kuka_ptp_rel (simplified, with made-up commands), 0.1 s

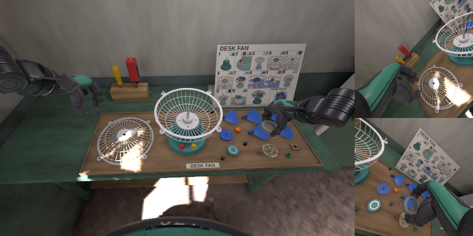R joints 40 89 -57 129 45 -53 60, 412 -318 1003, 0 0 -100, 100 -7 0, 49, tips 15 11 124, 24 75 126, 7 75 125, -10 42 56, -22 42 51. L joints 68 86 -68 133 65 -60 40, 410 253 1090, 0 0 -100, -98 22 0, 23, tips 15 -28 124, 24 -66 125, 7 -65 126, -10 -40 66, -21 -39 60. Torso joints 372. Base. Head 0 49. Camera 88 0 1426, 64 0 -77, 0 -100 0

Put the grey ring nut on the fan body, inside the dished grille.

R: PTP_REL {A1 7.39, A2 -2.42, A3 -5.32, A4 -0.34, A5 3.30, A6 -0.35, A7 -5.22}
R: GRIP(33.7)
L: GRIP(22.4)
